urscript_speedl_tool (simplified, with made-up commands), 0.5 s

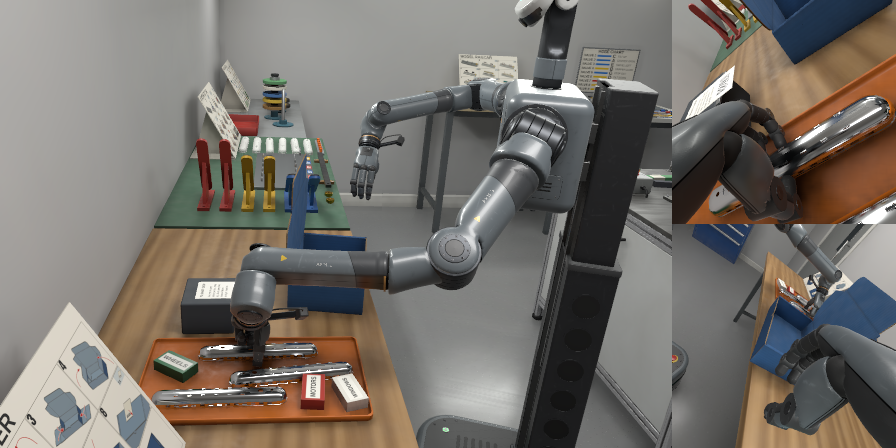R 119 539 1603, -4 99 -14, -22 -14 -96, 35, tips 17 21 124, 26 72 125, 6 72 124, -15 72 121. L -126 689 988, -1 100 1, 22 2 -97, 19, tips 17 -20 108, 26 -67 108, 6 -44 71, -13 -40 65. Base. Camera 693, 2 37 93, 100 -5 0

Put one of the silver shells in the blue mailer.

right: speedl(in_tool([0.000, 0.000, 0.000, 0.00, 0.00, 0.00]), a=5)
right: rq_move(163)
right: set_thumb([0.000, 0.000, 0.000])
right: set_index([0.000, 0.000, 0.000])
right: set_middle([0.000, 0.000, 0.000])
right: set_ring([0.000, 0.000, 0.000])
left: speedl(in_tool([0.001, -0.001, -0.044, 0.00, 0.00, 0.00]), a=5)
left: rq_move(247)
left: set_thumb([0.000, -0.002, 0.000])
left: set_index([0.000, 0.000, 0.000])
left: set_middle([0.000, -0.001, -0.005])
left: set_ring([0.000, 0.000, -0.005])
set_base([0.000, 0.000, 0.000])
